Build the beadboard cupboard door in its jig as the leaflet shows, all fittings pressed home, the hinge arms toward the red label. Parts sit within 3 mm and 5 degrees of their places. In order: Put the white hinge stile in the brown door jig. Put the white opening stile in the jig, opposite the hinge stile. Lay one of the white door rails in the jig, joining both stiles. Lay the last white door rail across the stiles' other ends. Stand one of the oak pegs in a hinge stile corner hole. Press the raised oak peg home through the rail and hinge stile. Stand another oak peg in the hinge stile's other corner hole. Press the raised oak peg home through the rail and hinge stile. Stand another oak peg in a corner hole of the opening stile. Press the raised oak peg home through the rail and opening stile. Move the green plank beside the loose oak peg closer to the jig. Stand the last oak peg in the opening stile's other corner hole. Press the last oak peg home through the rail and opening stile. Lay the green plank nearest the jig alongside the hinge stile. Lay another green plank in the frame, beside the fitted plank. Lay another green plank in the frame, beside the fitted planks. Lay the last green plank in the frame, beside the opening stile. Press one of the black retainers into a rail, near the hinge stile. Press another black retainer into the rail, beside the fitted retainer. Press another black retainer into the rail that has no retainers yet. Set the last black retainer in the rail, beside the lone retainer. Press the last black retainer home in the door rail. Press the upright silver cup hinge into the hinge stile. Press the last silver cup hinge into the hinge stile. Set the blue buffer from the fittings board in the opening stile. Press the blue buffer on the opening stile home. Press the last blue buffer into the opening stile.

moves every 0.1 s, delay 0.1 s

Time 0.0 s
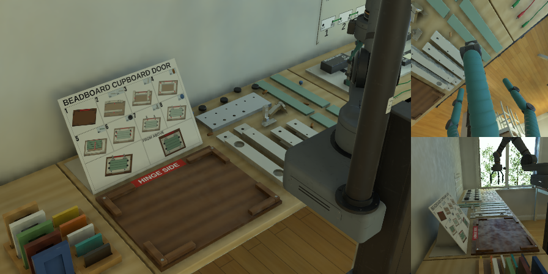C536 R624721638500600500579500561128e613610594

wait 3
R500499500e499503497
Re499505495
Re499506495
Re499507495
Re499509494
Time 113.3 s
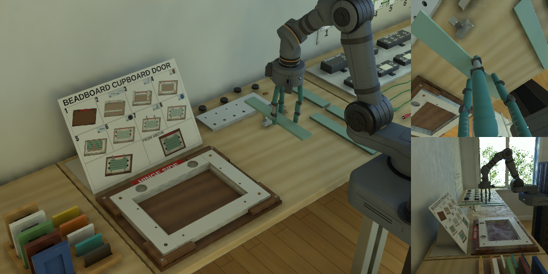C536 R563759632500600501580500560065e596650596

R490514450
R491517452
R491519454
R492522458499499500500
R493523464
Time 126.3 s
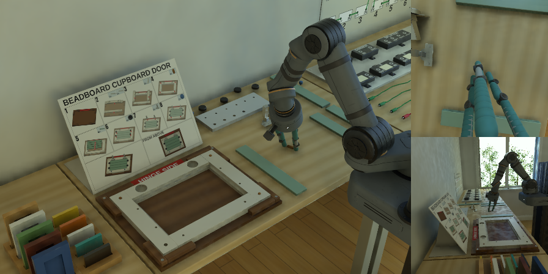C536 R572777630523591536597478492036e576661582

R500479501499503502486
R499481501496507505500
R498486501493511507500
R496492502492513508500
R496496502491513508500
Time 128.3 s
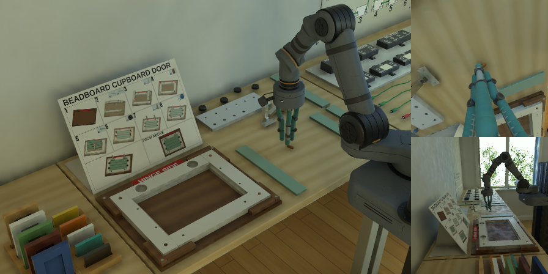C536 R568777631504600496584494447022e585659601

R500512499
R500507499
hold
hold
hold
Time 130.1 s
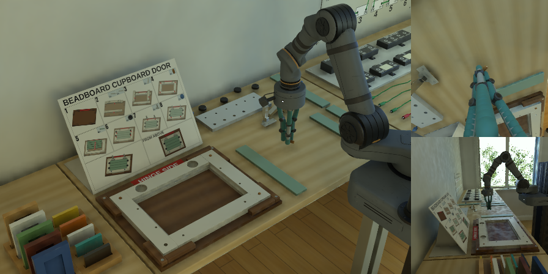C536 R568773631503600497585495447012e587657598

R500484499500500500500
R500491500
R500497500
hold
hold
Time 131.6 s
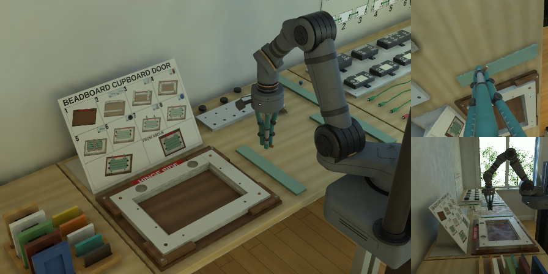C536 R549768616504600497585495447012e570655581

hold
hold
hold
hold
R494494491496495502500
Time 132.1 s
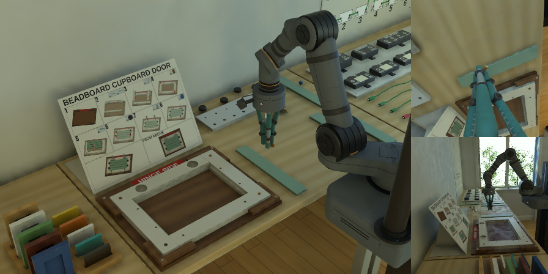C536 R550768617503600497585495447012e570655582

R487489482493489505500
R485487478491487506500
R484488476490486506500
R482489475490486506500
R481490473490486506500
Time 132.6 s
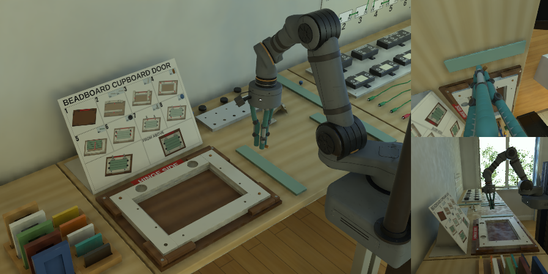C536 R540761603495598480596499471012e571653580

R480491471490486507500
R479493470490487508500
R478494469490487509500
R477495468491487510500
R477497467491487510500
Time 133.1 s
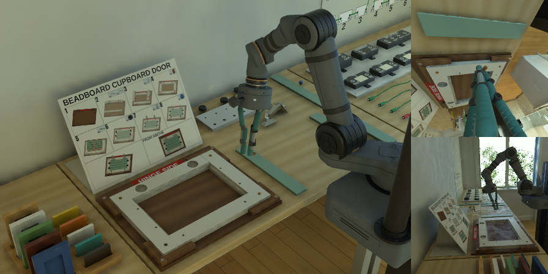C536 R529758589488592464599510494012e568654580

R477498466491487510500
R476499465491488510500
R475499465492489511500
R475500465492489512500
R475501465492489512500
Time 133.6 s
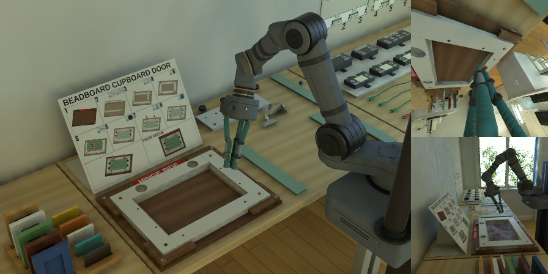C536 R516757570481583447594530513012e561657580

R475502464493489513500
R475502464493490513500
R476502464493490514500
R475503465493490514500
R476503466493491514500
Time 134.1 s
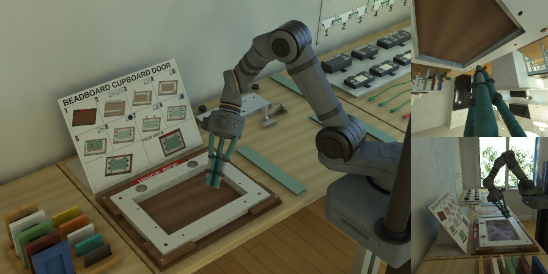C536 R502758551475569433580554526012e551663578

R476503466493491515500
R476504467494492515500
R477504468494493515500
R478504469494493516500
R479504470494493516500
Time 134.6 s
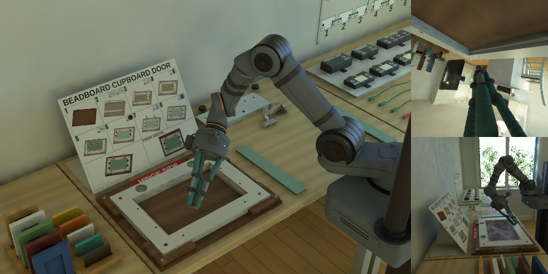C536 R488760533469553421556577530012e539672575

R480504471494494516500
R480503473495495516500
R481502474495495516500
R483502476495495517500
R484504478494496517500
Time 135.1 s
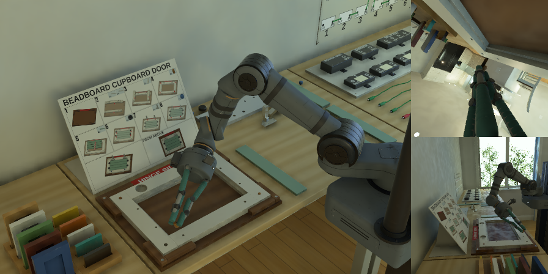C536 R478762519466535413526593527012e529684571

R486506480495497515500
R491511487497498510500
R497515495
R500511500499501501500
R500504500
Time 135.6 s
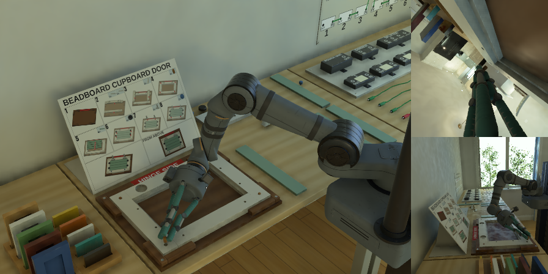C536 R473767513464525410511597523012e523696570

hold
R500500500501500500500
hold
hold
hold
R500502500
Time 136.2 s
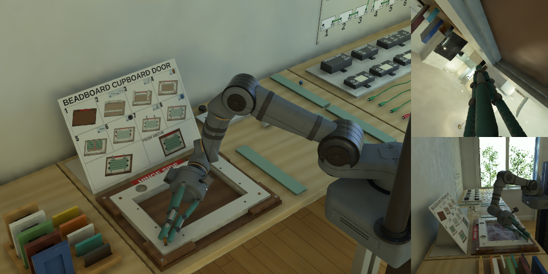C536 R473767513463526410511597523012e523695570

R500504501
R500506501
R500506501
R500506501501501500500
R500505501
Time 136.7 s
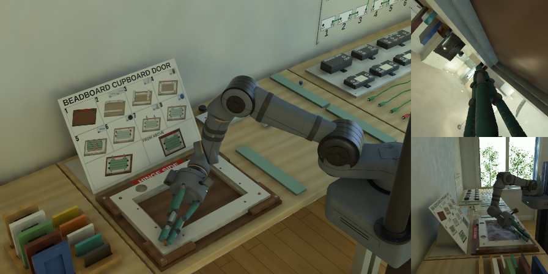C536 R473770513463526411511597523012e523697570

R500503500500500500500
hold
hold
R500501500500500500509
hold
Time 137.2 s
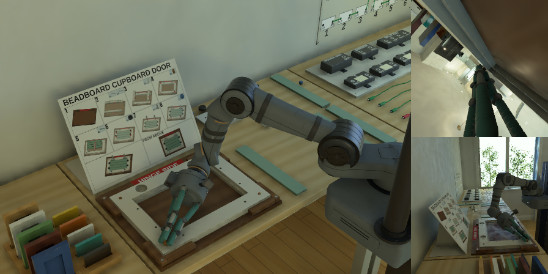C536 R473771513463526411510597524014e523698570

R500500500
hold
R500499500
R500493500
R500487500501500499479
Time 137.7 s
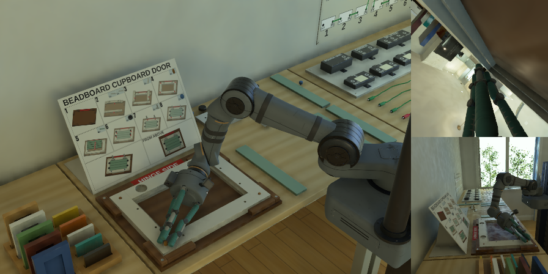C536 R473771513463526411511597524021e523697570

R500489500507500497500
R499495499513500496500
R499499498516499494500
R500501498517499493500
R500501499518500493500
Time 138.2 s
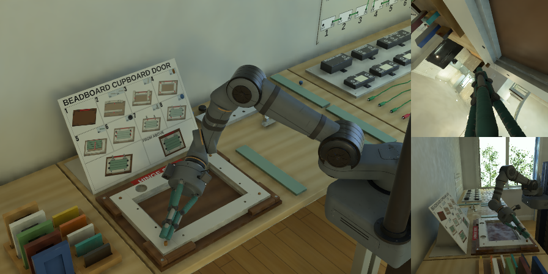C536 R473767513467545417518589542002e528682563

R499501499518500494500
R500501499518500494500
R500501499518500493500
R499500499518500493500
R499501499518500494500
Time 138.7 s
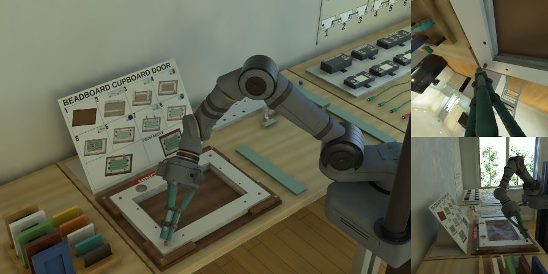C536 R473768512476576440529565570002e533671550

R500501500517501494500
R500500499517501493500
R500500500518500493500
R501501500518500493500
R501501499518500493500
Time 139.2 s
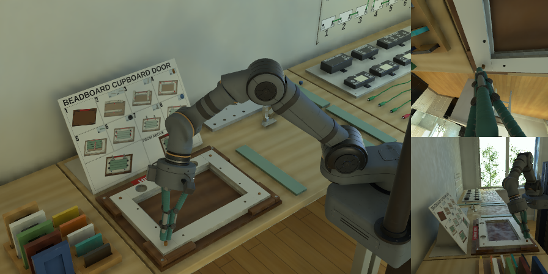C536 R473767513485592464535539585002e534670537

R501501500518501493500
R501500500518501493500
R501500500517500494500
R501501500513500495500
R501501500508500496500
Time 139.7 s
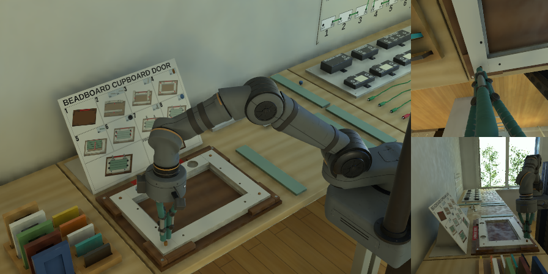C536 R473767512497600495538506592002e530676524

R501501501504500498500
hold
hold
hold
hold
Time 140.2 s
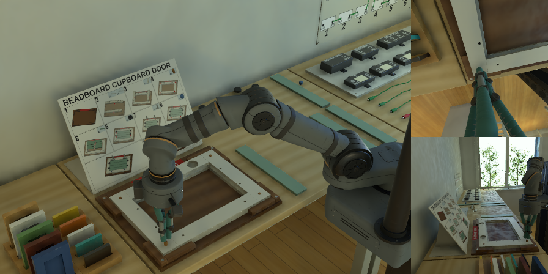C536 R473767512499600500538500593002e530678522

hold
R501505499500500499500
R501510499500500498500
R500512499
R499510500
R500509500
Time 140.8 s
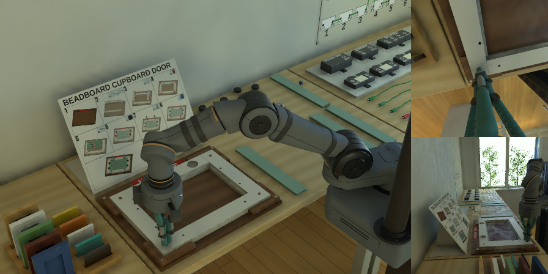C536 R473771512501600500538500593002e528680522

R501511500
R500514500
R500515501
R500512501
hold
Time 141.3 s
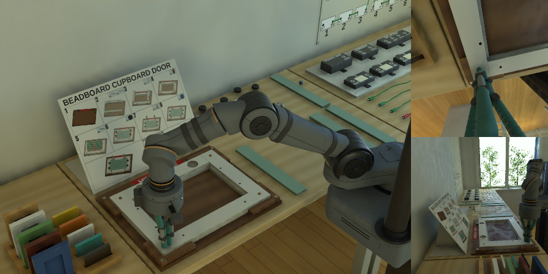C536 R473773512500600500538500593002e528681522

hold
R501505501
R500497501
R501487501
R502479502500501500540
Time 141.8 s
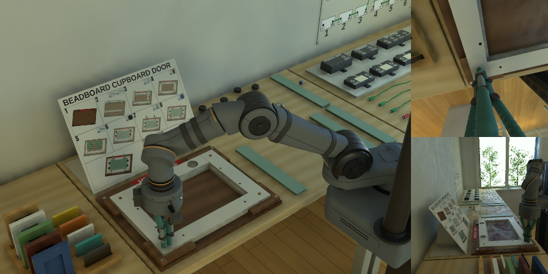C536 R473771512501600500538500593002e528680522

R508479508500502500540
R514485517500504500540
R523492529500506500540e519474513
R531496537500507499540
R535499539500507499540
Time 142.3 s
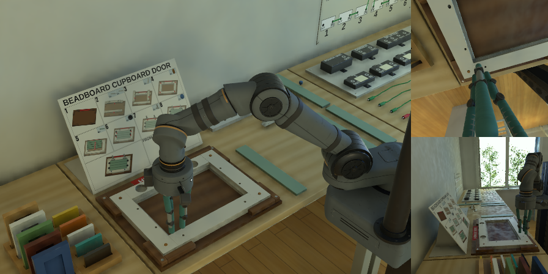C536 R483764524500600500545500589031e537667528

R535500540500507499540
R535500540500507499540
R535500540501506499534
R535501541501506499500
R535502541500506499500
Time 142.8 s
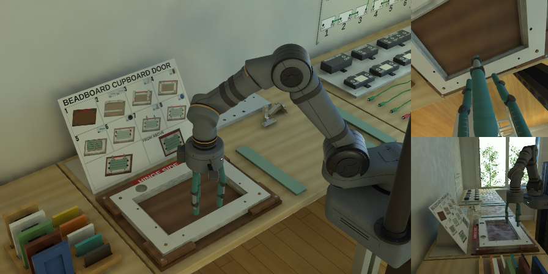C536 R503764545500600500556500583076e551656540

R534502540500506499500
R534502540501506499500
R535502540501505499500
R535502540500505499500
R535502541500506499500
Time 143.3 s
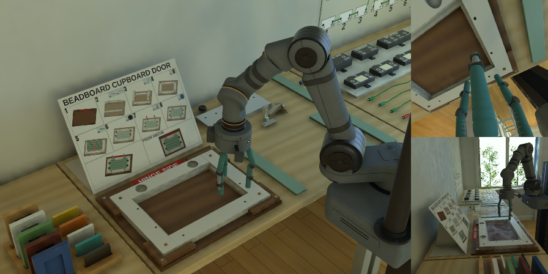C536 R522765567500600499565501576083e562651551

R534503541501506499500e515497517
R534503541501506499500e514498518
R535503540500507499500e513498521
R535504541500507499500
R535505540501507499500
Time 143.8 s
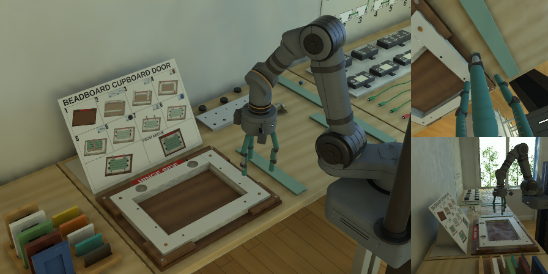C536 R542767589500600499574501568083e571650563

R531506536501507499500
R526508530501507499500
R516513519
R506516507500502500500
R500511500
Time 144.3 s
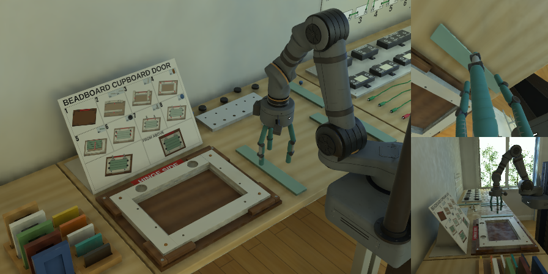C536 R553773602500600499580501560083e573651574

R500503500
hold
hold
R499507499
R498514499501499499500
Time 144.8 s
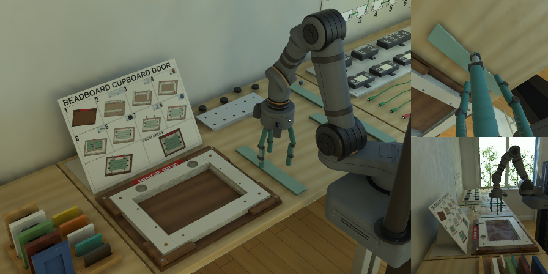C536 R553775602500600500580500560083e572652575

R499516500
R500513500
hold
R500502500
hold
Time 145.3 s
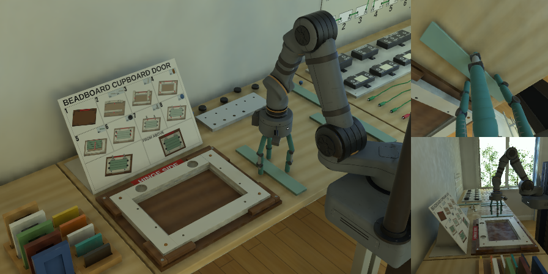C536 R553780601501600500579499561083e569654579

hold
R500499500500500500470
hold
R500500500
hold
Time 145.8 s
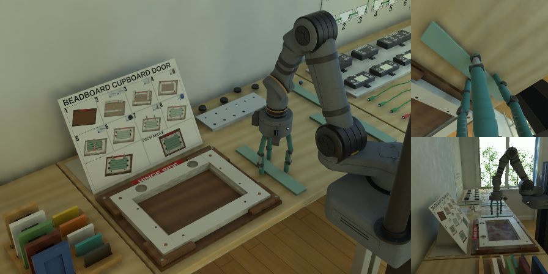C536 R553780601501600501579499561068e569654579

hold
hold
R500498500
R500489500
R499478500500499500500
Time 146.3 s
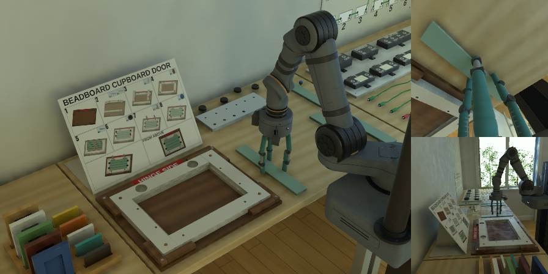C536 R553777601501600501579499561065e570653577

R494473498500495500500
R488475496499491500500
R482484494499487499500
R477493492500484499500
R474497491500482500500
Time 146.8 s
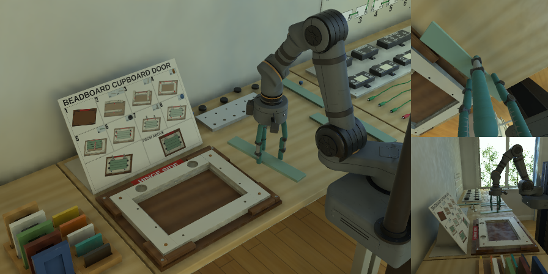C536 R546768599502600500566499575065e571650570

R472497490500482500500
R471497490500483500500
R470498489500483500500
R468498489499482501500
R467498488499482501500
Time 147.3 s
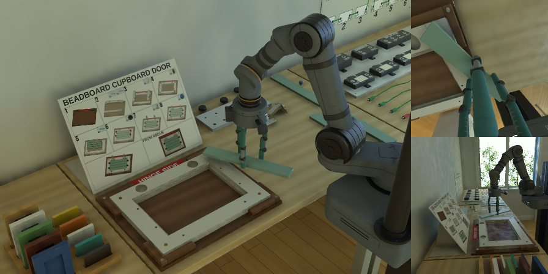C536 R529766594502600501537499593065e563653568

R467498488500483500500
R466498488500483500500
R465498488500483500500
R465498488500483500500
R466499488499482501500
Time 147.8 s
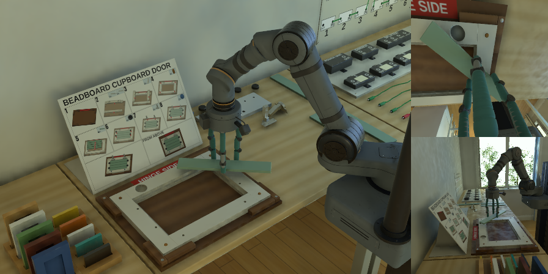C536 R510765587503600501505499600065e552658566

R467499488499482501500
R467499489500483500500
R468500489500483500500
R469501489499483500500
R470500490499483501500
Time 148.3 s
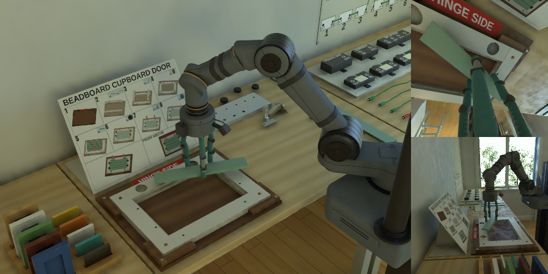C536 R493765581504600501472500596065e540666565

R472500491500483501500
R474501491500483500500
R476502491500483500500
R478504492499484500500
R486510495499489501500
